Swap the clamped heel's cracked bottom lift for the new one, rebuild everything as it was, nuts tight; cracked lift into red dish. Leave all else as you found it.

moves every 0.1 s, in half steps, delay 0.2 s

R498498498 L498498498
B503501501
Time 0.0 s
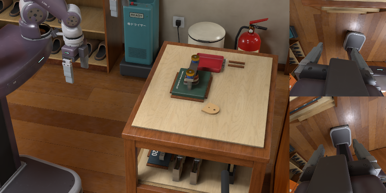C537 R444747609501600500460501409094e391647598 L479732704500600501460501408094e421641685

B512502504
B524504508
R504502498 B536507512
L508502496 B546509516
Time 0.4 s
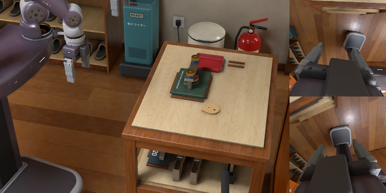C537 R448746609501600500461501408094e396647597 L482731704501600500461501408094e425641685

B554511519
B560512521
B564513522
B565513522
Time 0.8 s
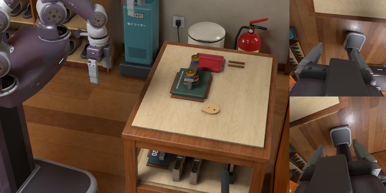C537 R473747608501600500466500406094e420647594 L501731705500600501466501406094e445641684

B564513522
B560512521
B554510518
B546509516
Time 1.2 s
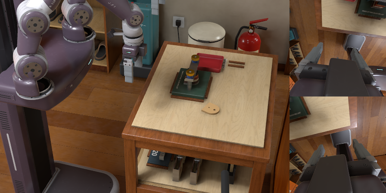C537 R502747610500600500472500404094e450647593 L525732708500600501472501404094e469641683

B536507512
B525505509
B512502504
hold
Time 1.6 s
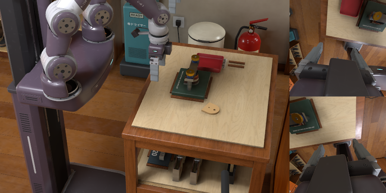C537 R518747612500600500475500403094e465647592 L537732711500600501476500403094e481641684

hold
hold
hold
hold
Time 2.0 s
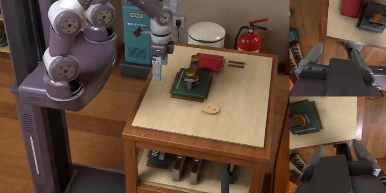C537 R519747612501600500476500403094e469647592 L537731711500600501476501403094e484641684

R500500498
hold
hold
hold
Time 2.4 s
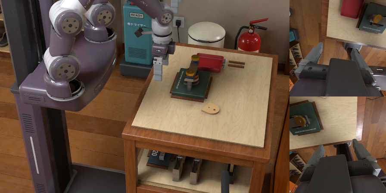C537 R520747612501600500476500403094e469647592 L538732711500600501476501403094e484641684

hold
R492498489 L503498484500522500500
R484498475 L509498469500548500500
R473498453 L514498454500576500500
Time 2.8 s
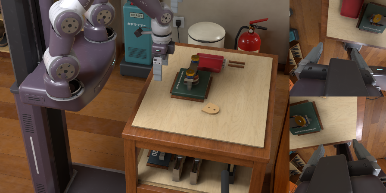C537 R520747612501600500476500403094e469647592 L538732711500600501475501403094e484641684

R462498433 L519496442500594500500
R451498415 L520496436498602500500
R443498402 L520498436498606500500
R441498399 L520500438498604498500
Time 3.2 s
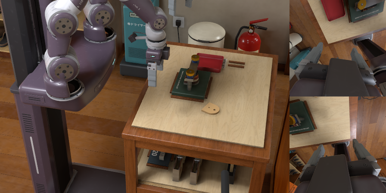C537 R512747598501600501476501403094e462643586 L543731699499600501419500441094e485641680

R441498399498500502500 L522506437498606498500
R446500408 L522528437498606498500
R456500422e472490483 L522550439498604500500
R469498444e484492489 L522568439498606500500
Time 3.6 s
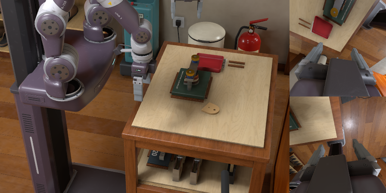C537 R502747580501600501476501403094e454641581 L547733688500600501400500505094e487642677

R479498464e491496494 L524574439498604498500
Re494500497 L522566439498604498500
L520552440498602498500
R496498499 L516536450498584498500
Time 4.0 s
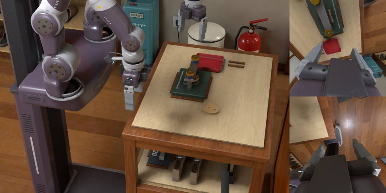C537 R496747569501600500476500403094e449640578 L553749673499600500440499580094e500647672

R496498499500500500500 L512522463498560498500
R498498500 L507510481498534500500
hold
hold
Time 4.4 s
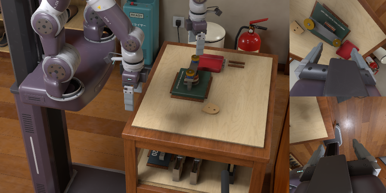C537 R496747569500600500476500403094e449640578 L556754665500600500484500599094e505651668

L498498502500498498500
hold
hold
hold
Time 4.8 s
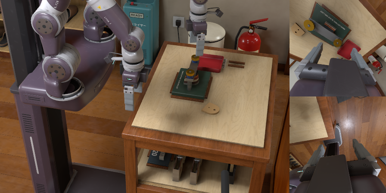C537 R496747569500600500476500403094e449640578 L556754665500600500484500599094e505651668

hold
L496496499
R496498499
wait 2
L498498502
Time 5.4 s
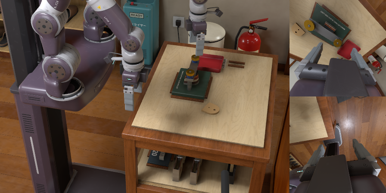C537 R496747569500600500476500403094e449640578 L556754665500600500484500599094e505651668

hold
L498506500500500500460
L496520497500500500460
L496538497500500500460
L498552500500500500482
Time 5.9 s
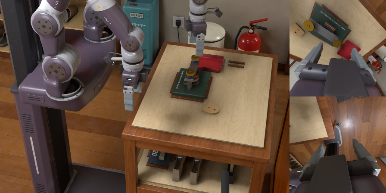C537 R496747569500600500476500403094e449640578 L556756665500600500484500599064e506652668

L498550502
L498536502
L498520500500474498475
L498506500500426498500
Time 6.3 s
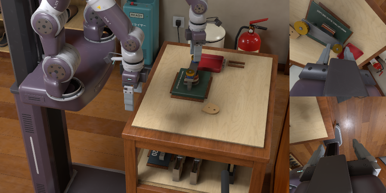C537 R496747569500600500476500403094e449640578 L556766665499600500484500599046e511656668

L496502501500390500500
L496502501500378500500
L496502501500378500500
L496502501500378502500
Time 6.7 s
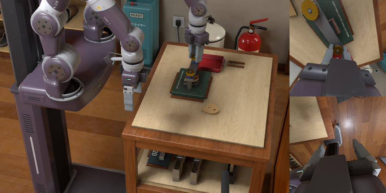C537 R496747569500600500476500403094e449640578 L556767664500600500425500566031e511656668

L496502501500378502500
L496502501500376502500
L496502501500376502500
L496502501500378502500
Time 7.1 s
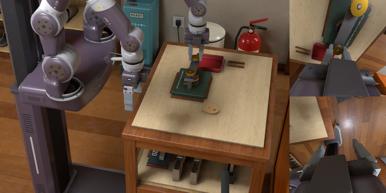C537 R496747569500600500476500403094e449640578 L556767664501600500401501483031e511657668

L496502501500376502500
L496502501500376502500
L496502501500376502500
L496502501500376502500
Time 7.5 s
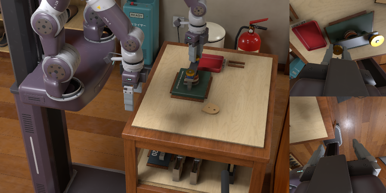C537 R496747569500600500476500403094e449640578 L556767664501600500451501413031e511657668

L496502501500378502500
L496502501500378502500
L496502501500376502500
L496502501500378502500
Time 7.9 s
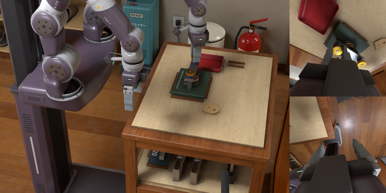C537 R496747569500600500476500403094e449640578 L556767664501600500538500407031e511657668

L496502501500378502500
L496502501500376500500
L496502501500376500500
L496502501500376500500
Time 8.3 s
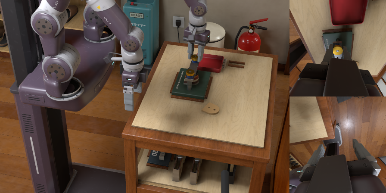C537 R496747569500600500476500403094e449640578 L556767664500600500596500471031e511657668

L496502499500378502500
L496502499500378502500
L496502499500376502500
L496502501500376502500
